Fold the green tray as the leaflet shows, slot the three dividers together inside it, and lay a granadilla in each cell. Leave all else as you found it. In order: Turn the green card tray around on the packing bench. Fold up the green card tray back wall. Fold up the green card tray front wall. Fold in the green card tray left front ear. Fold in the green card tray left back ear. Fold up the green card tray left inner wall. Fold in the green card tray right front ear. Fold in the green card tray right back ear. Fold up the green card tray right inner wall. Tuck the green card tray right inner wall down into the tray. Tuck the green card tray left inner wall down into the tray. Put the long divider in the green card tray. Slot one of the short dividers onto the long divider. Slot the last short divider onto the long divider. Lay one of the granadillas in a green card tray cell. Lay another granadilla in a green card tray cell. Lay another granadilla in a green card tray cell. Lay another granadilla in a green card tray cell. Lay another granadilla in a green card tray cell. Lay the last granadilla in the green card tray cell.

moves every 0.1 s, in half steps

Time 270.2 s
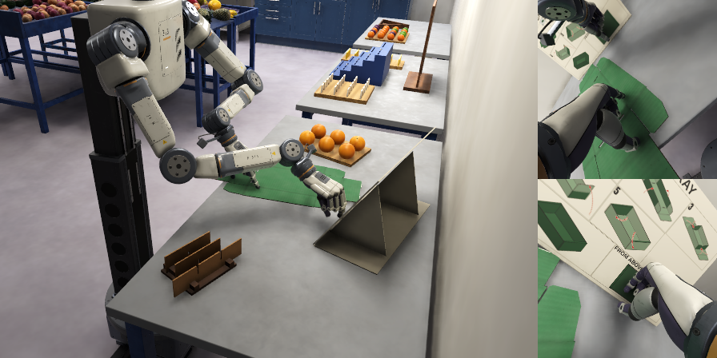C530 R555685526522597487583474451011t515528625i515565625m507543575r490540566l479539560e445646519 L486691580506599513415498553058t510498623i515393623m506456574r490460566l478461560e486637667

Ri498523502 Lt508509500
Ri498523501 Lt508509500i500496498
Li500496498
Lt509509500
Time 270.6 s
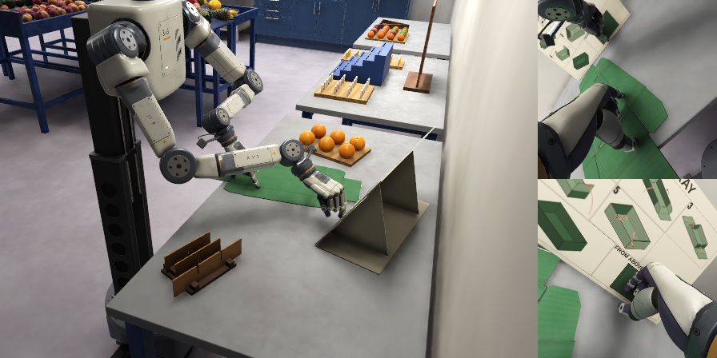C530 R555685526522597487583474451012t515528625i515567625m507543575r490540566l479539560e445646519 L486691580506599513415498553059t508498623i515392623m506456574r490460566l478461560e486637667

Ri498521501
Ri498520501
hold
Ri498519501
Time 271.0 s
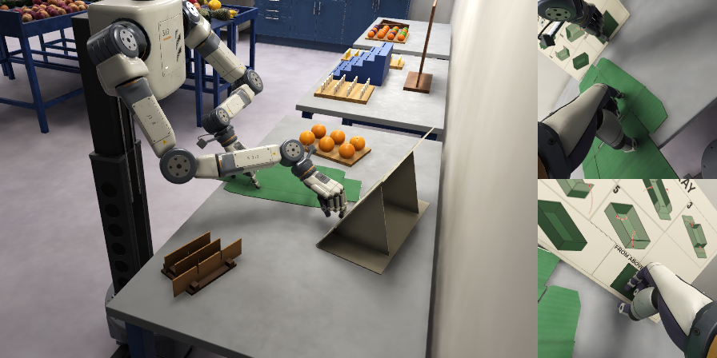C530 R556686526522597487583475451017t515528625i514575627m507543575r490540566l479539560e445646519 L486691579506599513415498553060t508499623i515392623m506456574r490460566l478461560e486637667

Ri498518501 Lt510509500
R506508499i500496500 Li501498498
Ri501488500
Ri501484499 Lt511506500
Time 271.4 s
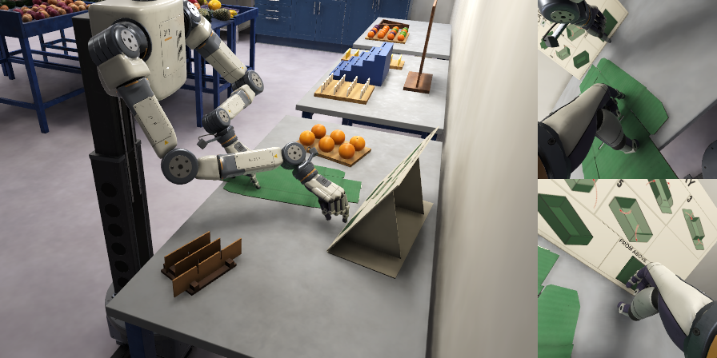C530 R556687525521597487583476450017t515528625i514576627m507543575r490540566l479539560e445646519 L486691579506599513415499553061t508500623i515393623m506456574r490460566l478461560e486637667

Ri501488499
Ri501492499 Lt512507501
hold
hold
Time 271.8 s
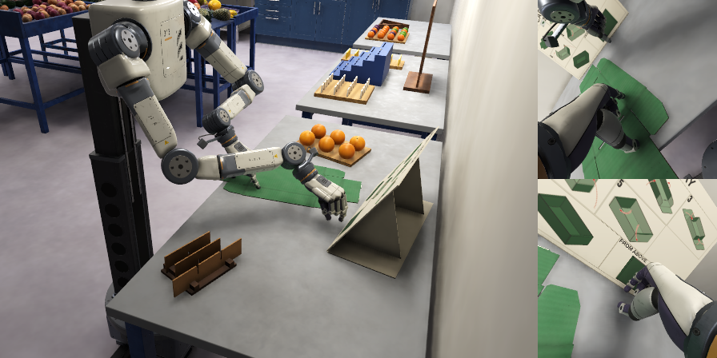C530 R556688525521597488583476450012t515528625i515566626m507543575r490540566l479539560e445646519 L486691579506599513415498553061t508501624i515394623m506456574r490460566l478461560e486637667

Lt513507500
Li500495498
hold
hold
Lt513507500
